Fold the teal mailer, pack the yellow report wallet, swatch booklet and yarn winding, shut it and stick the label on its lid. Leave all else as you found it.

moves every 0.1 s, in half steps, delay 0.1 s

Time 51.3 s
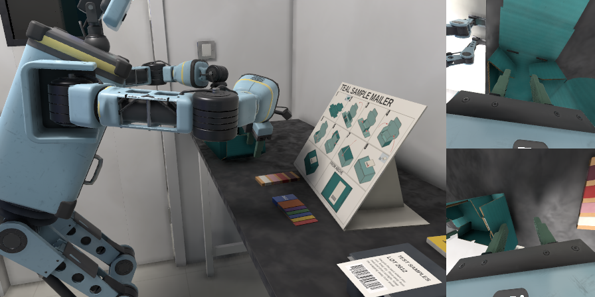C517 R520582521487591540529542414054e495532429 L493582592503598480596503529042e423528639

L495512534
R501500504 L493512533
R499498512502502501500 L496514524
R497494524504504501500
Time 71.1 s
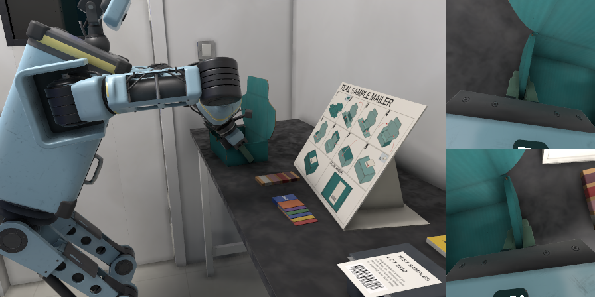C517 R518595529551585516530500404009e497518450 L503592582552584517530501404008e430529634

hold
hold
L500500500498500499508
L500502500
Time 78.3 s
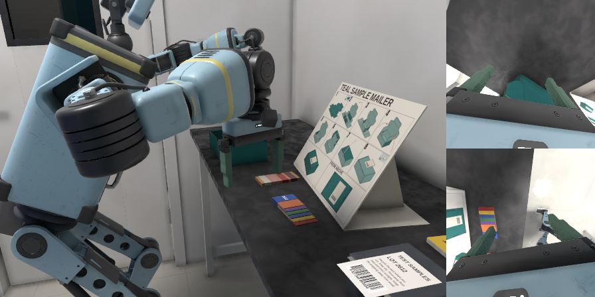C517 R516565415500600500413500450110e462523360 L532550604500600500564500423110e455509619

B541464491
B541465492
B538467492
B535469493
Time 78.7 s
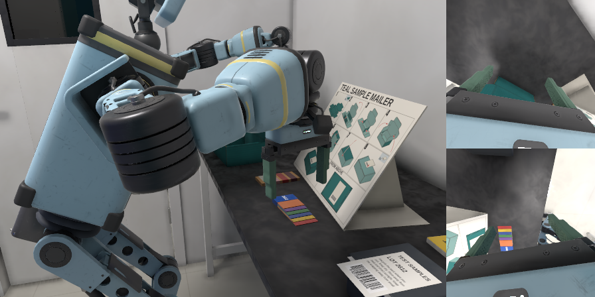C517 R535565401500600500412500452110e479523348 L557550590500600501562501422110e480509607

B531472494
B526477495
B520483496
B514489497
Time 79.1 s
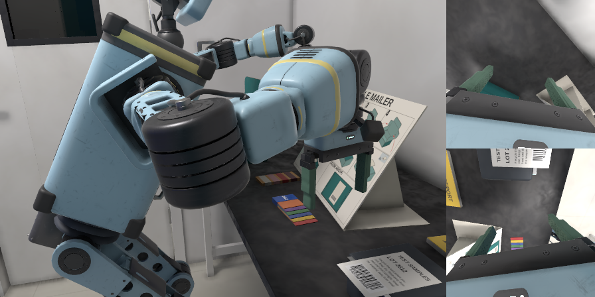C517 R549565391500600500411500454110e493523338 L574550579499600501561501421110e498509597

B507494498
hold
hold
hold
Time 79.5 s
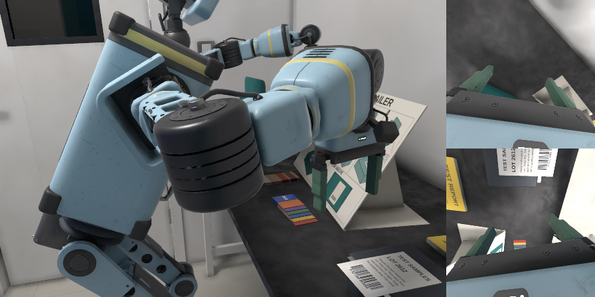C517 R551565389500600500411500454110e497523335 L577550577499600501561501420110e504509594

hold
hold
hold
hold
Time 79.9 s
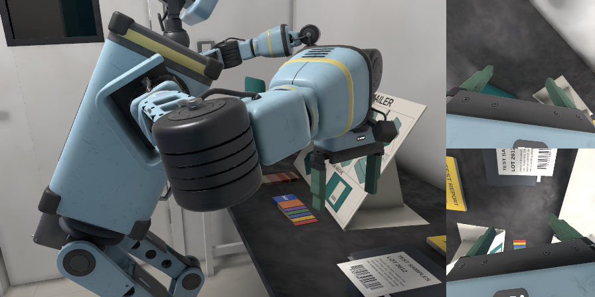C517 R551565389500600500411500454110e497523336 L577550577500600501561501420110e503509595

R547508496500508500500
R595516493500516500500
R616520493500518500500
R616520493500518500500
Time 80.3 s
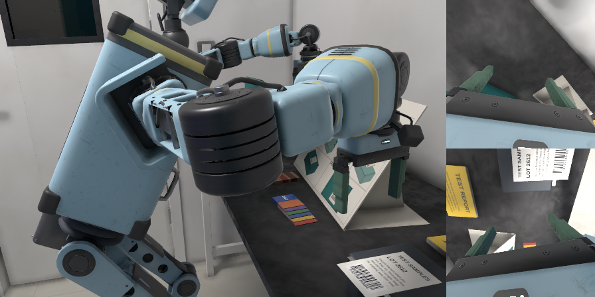C517 R564567388500600500408500461110e503520338 L577550577500600501561501420110e503509595

R614520492500518500500e575476546
R614520492501520498500e572478549
R615522497499520498500e577486559
R610528501499518498500e577494565
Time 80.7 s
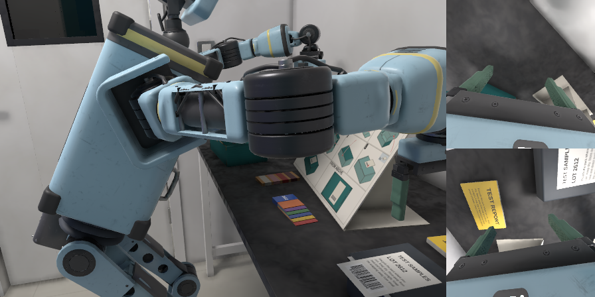C517 R588572386499600501403499475110e519515347 L577550577500600501561501420110e503509594

R605530504501518498500
R594530505501516498500
R563520505499510498500
R532510503499504498500
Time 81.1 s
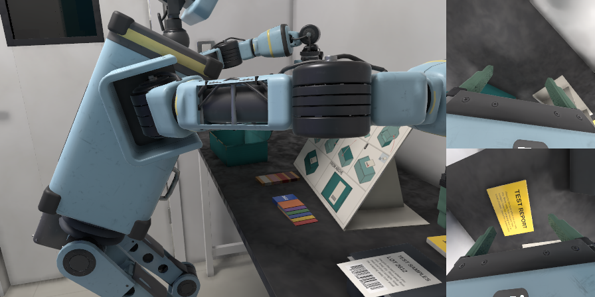C517 R610578387499600500401499487110e537516365 L577550577500600501561501420110e503509595

hold
hold
hold
R502500501
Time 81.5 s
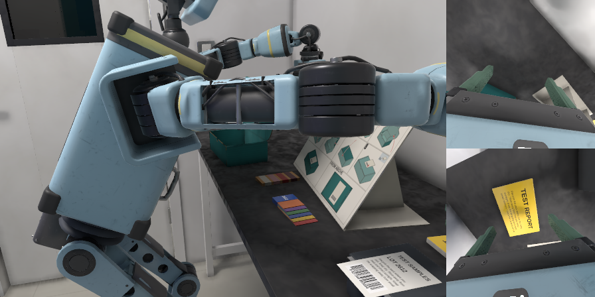C517 R611579387500600500401500487110e538516366 L577550577500600501561501420110e503509594

hold
R500504500
R501528498
R504554495
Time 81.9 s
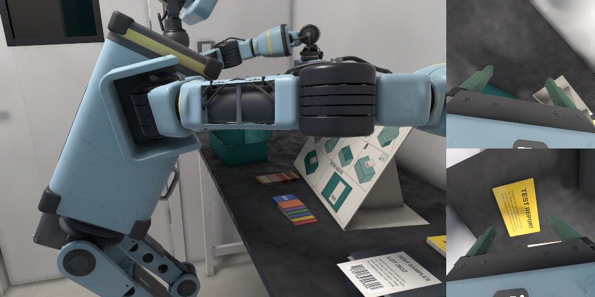C517 R612579387500600500401500487110e538516366 L577550577500600501561501420110e503509595

R504564495
R502558499
R502550501
R500542500
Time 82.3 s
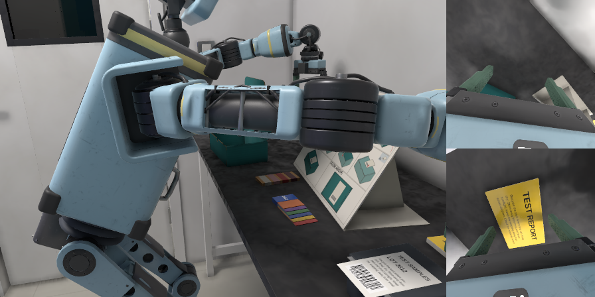C517 R612592387500600500401500487110e539522367 L577550577500600501561501420110e503509594

R500526500
hold
hold
R500500500500500500496
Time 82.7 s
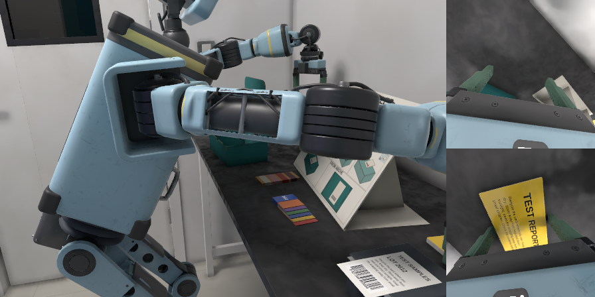C517 R612597387500600500401500487110e539524368 L577550577500600501561501420110e503509594

hold
R500500500500500500496
hold
R500500500500500500496
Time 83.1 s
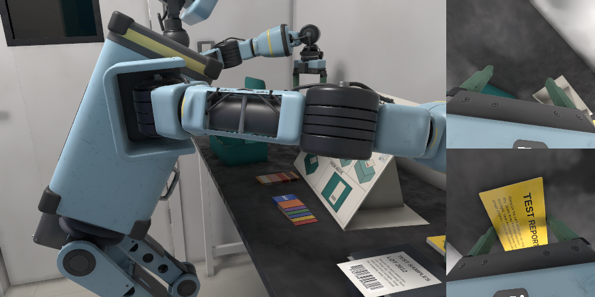C517 R612597387500600500401500487103e539524368 L577550577500600501561501420110e503509595

R500500500
R500500500500500500496
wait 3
R498462499
R490428499500498500500e488462484
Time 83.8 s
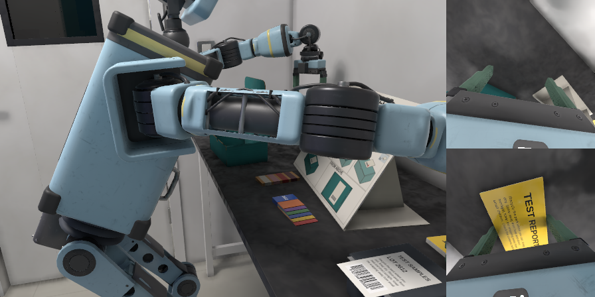C517 R612596387500600500401500487099e539524368 L577550577500600501561501420110e503509595

R463418498500494500500
R431430495499488502500
R407440493500484500500
R390450494500482500500
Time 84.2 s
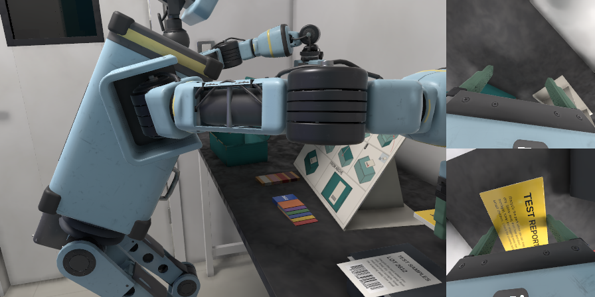C517 R602580386500600500402500481099e533517359 L577550577500600500561501420110e503509595

R380458500501482502500
R378464506501482502500
R378468508499480502500
R377470510499480502500
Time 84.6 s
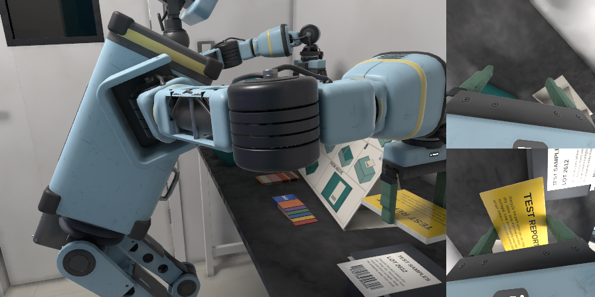C517 R576571386501600500405501468099e514517344 L577550577500600500561501420110e503509594

R375472509499480502500
R383474509499482502500
R428482507501490502500
R474494503
